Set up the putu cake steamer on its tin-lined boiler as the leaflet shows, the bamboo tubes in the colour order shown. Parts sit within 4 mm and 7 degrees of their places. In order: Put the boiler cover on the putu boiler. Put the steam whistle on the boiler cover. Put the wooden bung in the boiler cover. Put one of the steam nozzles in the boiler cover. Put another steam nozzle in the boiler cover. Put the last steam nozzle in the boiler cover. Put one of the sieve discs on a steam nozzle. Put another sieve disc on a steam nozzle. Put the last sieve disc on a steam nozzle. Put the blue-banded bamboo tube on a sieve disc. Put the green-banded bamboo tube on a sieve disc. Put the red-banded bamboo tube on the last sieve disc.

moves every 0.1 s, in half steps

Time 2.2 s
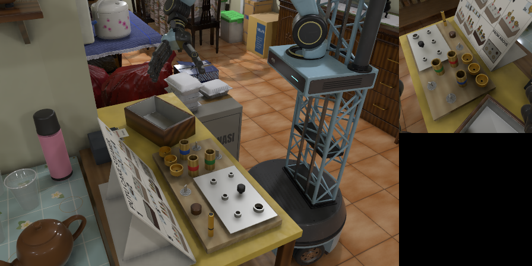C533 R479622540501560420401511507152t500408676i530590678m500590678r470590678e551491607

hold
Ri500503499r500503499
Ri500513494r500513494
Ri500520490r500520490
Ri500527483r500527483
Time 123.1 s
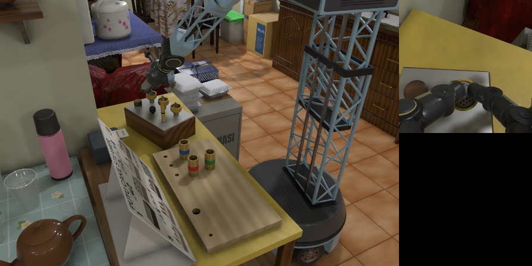C533 R448656577460575553573491568002t500487676i530595676m500512678r470598675e541522492

Rt500499500
Rt500499500m500500499
Rt500497500m500503500
Rt500492500i500510495m500507500r500509495
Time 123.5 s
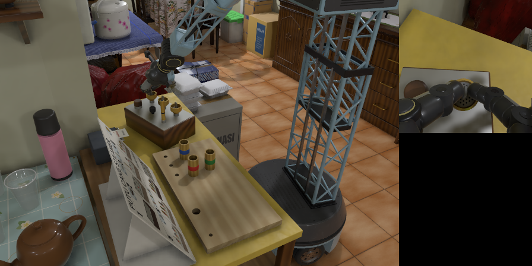C533 R448656577460575553573491568004t500486676i530595676m500513678r470598675e541522492

Rt500493500i500517491r500515491
Rt500496500i500517490m500504500r500520487
Ri500516489m500501500
Ri500514490r500510491
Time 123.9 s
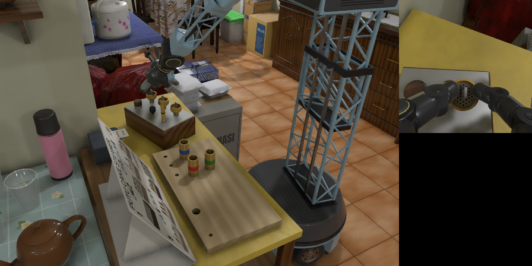C533 R448656577460575553573491568016t500480676i530616664m500519678r470619662e541522492

Ri500510492r500506494
Rr500505496
Ri500503498
R500498500t500498500m500502500
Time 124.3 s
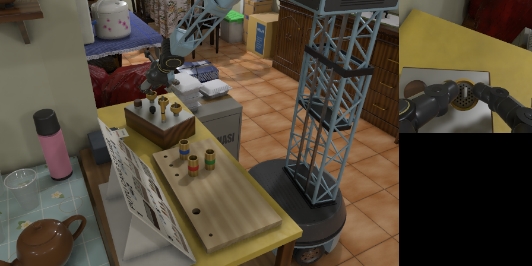C533 R448656577460575553573491568016t500480676i530624657m500519678r470621660e541522492

R502482499t500494500m500505500r500505496
R503464498500498500500t500491500m500508500
R508444490499492503500t500489500m500510500r500502498
R512436478499486503500t500488500m500511500
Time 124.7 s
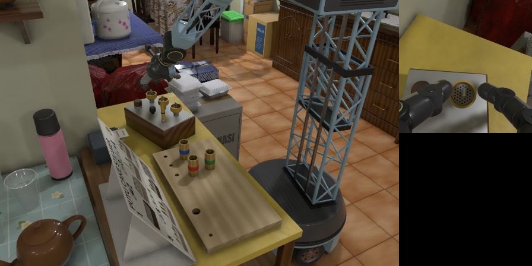C533 R449648575457574551570492571034t500470676i530625657m500528678r470625657e543515492

R525436454499480503500t500490500m500510500
R537446434502474503500t500493500m500507500
R548466417501470504500
R551484411501468504500
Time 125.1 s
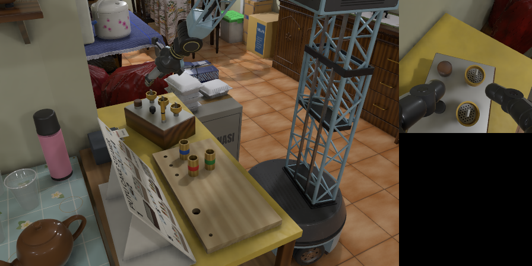C533 R456638560446573541555493583051t500462676i530625657m500536678r470625657e552500488

R548500410501466504500e563480472
R547508413501464504500e556490476
R547512416499462506500e547494480
R546512421497464507500e542496484
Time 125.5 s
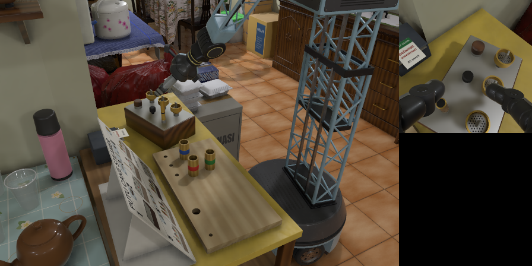C533 R466640542435571526532495595052t500461676i530625657m500536678r470625657e564497483

R543512421496464505500e540498485
R545512419498464504500
R545512419498462504500
R546516418496462505500e532506486
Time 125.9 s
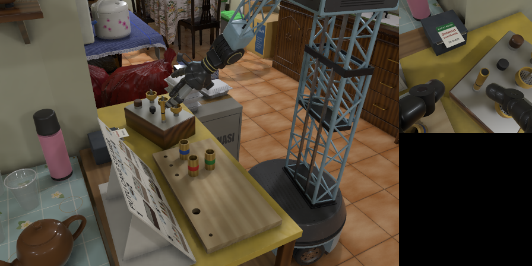C533 R475642524428569507506497600052t500461676i530625657m500536678r470625657e573497480

R545526417495464503500e537524483
R545538417497466502500
R541554424497468502500
R532566437495470503500e516570484
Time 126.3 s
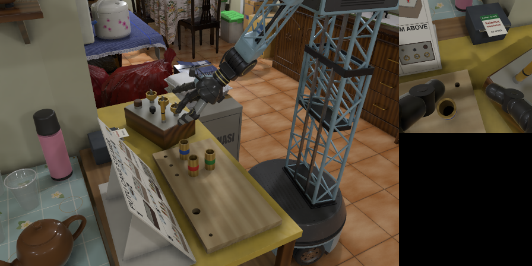C533 R484651507428568488483499598052t500461676i530625657m500536678r470625657e580504477

R521574457497476502500e502576489
R513570477497482502500e496578493
R507558488498490501500e493562497
R503544498497494499500e496544498
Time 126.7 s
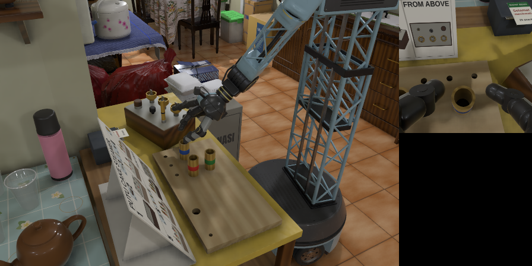C533 R486665502429567479472500596052t500461676i530625657m500536678r470625657e581519475

R500522500e497526499
R499508503e497506499
Re496496501
hold
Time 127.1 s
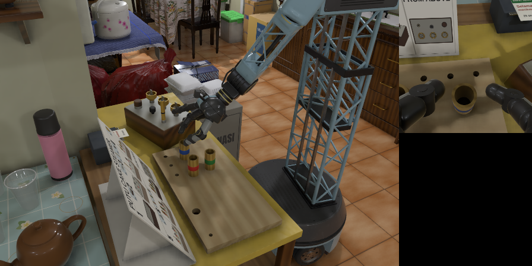C533 R487667502429567478471500596052t500461676i530625657m500536678r470625657e581522475

R500502500
R500514500
R500526500
R500536500
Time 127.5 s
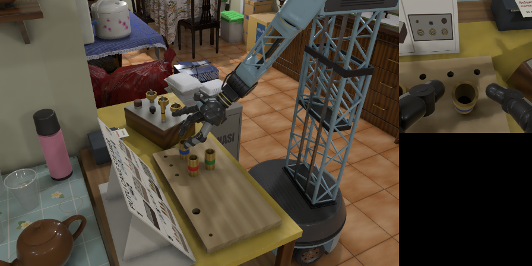C533 R486670502429567478471501596052t500461676i530625657m500536678r470625657e580525475

R500538500e504540499
R501532502e503536501
R501522502
R498512501
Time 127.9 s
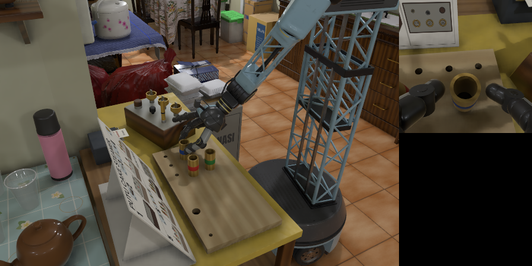C533 R487676502429567478471500596052t500461676i530625657m500536678r470625657e580531475

hold
R500500500
hold
Rt500502500m500498500
Rt500505500m500495500
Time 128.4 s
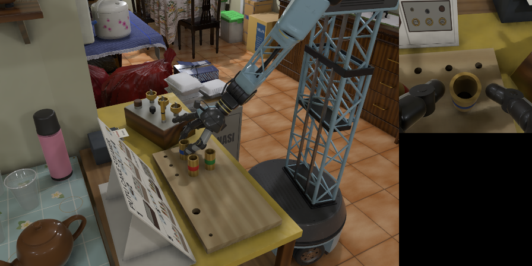C533 R486677502429567478471501596050t500462676i530625657m500536678r470625657e580532475

Rt500505500
Rt500505500m500495500
Rt500505500m500495500
Rt500505500m500495500
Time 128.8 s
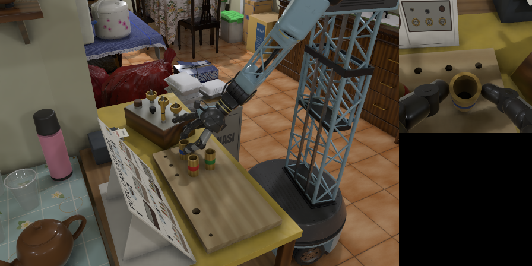C533 R486677502429567478471501596038t500468676i530625657m500529678r470625657e580532475

Rt500505500m500495500
Rt500505500m500495500
Rt500502499m500497499
Rt500505498i500496503m500492497r500496504
Rt500508497i500493506m500487496r500493506
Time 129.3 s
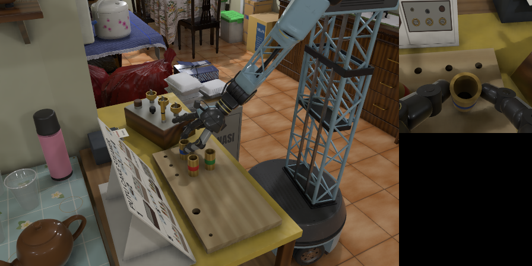C533 R486677502429567478471501596032t500471676i530622659m500526678r470623658e580532475

Ri500492506r500493506
R500496500t500509497i500492506m500487496r500492506
R500484500t500509498i500492506r500492506
R500468500i500492505r500492506
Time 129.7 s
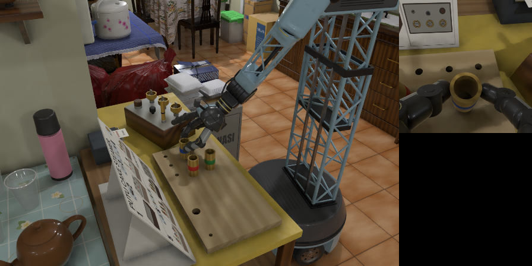C533 R486675502429567478471501596032t500471676i530612666m500526678r470613666e580530475

R499450503i500492505r500492505e507454496
R499434506502502499500i500492505r500492505
R496414505i500492505r500493504
R494402509500504500500i500492505r500493504e506406506
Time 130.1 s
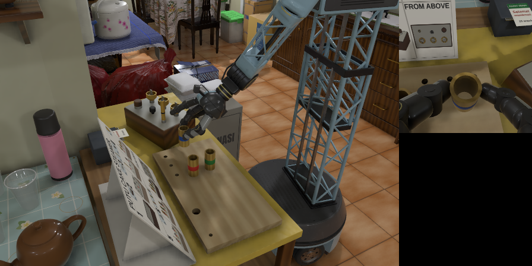C533 R486660503429567479472500596032t500471676i530602673m500526678r470604672e580517475

R489392519500506500500i500492504r500494503e505398511
R487390528e498394518
R479394541501506502500r500496502
R472406555500506500500
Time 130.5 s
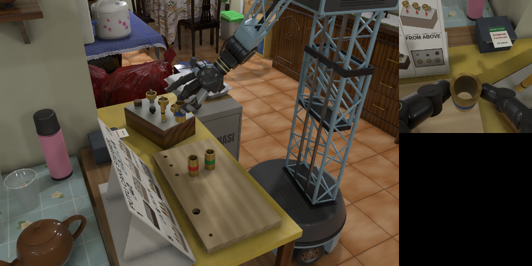C533 R483638509428567482476500597031t500471676i530596676m500526678r470598675e580496479

R461424572500506500500e451432535
R455448588500506500500e439460534
R450478598500506500500e422492531
R448498602500506500500e411512533
